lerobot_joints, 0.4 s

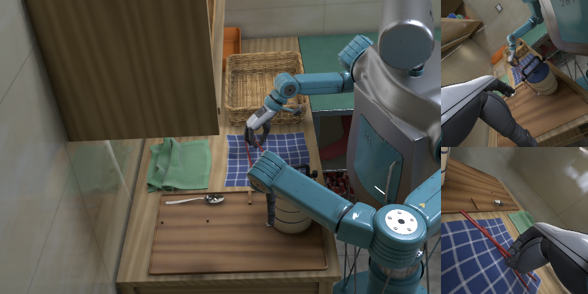R joints -34 30 35 129 49 -60 -7, 301 -429 65, 5 1 -100, 100 2 5, 3, tips 15 37 124, 21 55 125, 4 55 125. L joints 96 30 -84 91 114 -68 -42, 460 37 273, 0 0 -100, 17 98 0, 96, tips 15 12 123, 21 -104 125, 4 -106 125. Torso joints 336. Base. Camera 805 916 1221, -21 -75 -63, -94 32 -7
{"right_j1.pos": -34.3, "right_j2.pos": 30.1, "right_j3.pos": 35.3, "right_j4.pos": 128.5, "right_j5.pos": 48.7, "right_j6.pos": -60.2, "right_j7.pos": -6.7, "right_grip.pos": 3, "right_thumb_x.pos": 15.3, "right_thumb_y.pos": 36.9, "right_thumb_z.pos": 123.7, "right_index_x.pos": 21.3, "right_index_y.pos": 54.8, "right_index_z.pos": 124.8, "right_middle_x.pos": 3.6, "right_middle_y.pos": 55.0, "right_middle_z.pos": 124.8, "left_j1.pos": 95.9, "left_j2.pos": 29.6, "left_j3.pos": -83.6, "left_j4.pos": 90.6, "left_j5.pos": 114.0, "left_j6.pos": -68.0, "left_j7.pos": -42.3, "left_grip.pos": 100, "left_thumb_x.pos": 14.7, "left_thumb_y.pos": 12.2, "left_thumb_z.pos": 122.8, "left_index_x.pos": 21.4, "left_index_y.pos": -104.0, "left_index_z.pos": 124.8, "left_middle_x.pos": 4.3, "left_middle_y.pos": -106.2, "left_middle_z.pos": 125.1, "t1.pos": 335.7, "forward.pos": 0.0, "left.pos": 0.0, "turn_left.pos": 0.0}

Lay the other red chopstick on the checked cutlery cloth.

{"right_j1.pos": -29.8, "right_j2.pos": 23.2, "right_j3.pos": 33.8, "right_j4.pos": 127.6, "right_j5.pos": 34.7, "right_j6.pos": -64.3, "right_j7.pos": 4.0, "right_grip.pos": 0, "right_thumb_x.pos": 16.2, "right_thumb_y.pos": 43.9, "right_thumb_z.pos": 121.6, "right_index_x.pos": 20.9, "right_index_y.pos": 51.6, "right_index_z.pos": 123.6, "right_middle_x.pos": 3.7, "right_middle_y.pos": 53.4, "right_middle_z.pos": 124.0, "left_j1.pos": 95.9, "left_j2.pos": 29.6, "left_j3.pos": -83.6, "left_j4.pos": 90.6, "left_j5.pos": 114.0, "left_j6.pos": -68.0, "left_j7.pos": -42.3, "left_grip.pos": 100, "left_thumb_x.pos": 14.8, "left_thumb_y.pos": 11.8, "left_thumb_z.pos": 123.2, "left_index_x.pos": 21.4, "left_index_y.pos": -105.1, "left_index_z.pos": 124.3, "left_middle_x.pos": 4.1, "left_middle_y.pos": -105.7, "left_middle_z.pos": 125.3, "t1.pos": 335.5, "forward.pos": 0.0, "left.pos": 0.0, "turn_left.pos": 0.0}
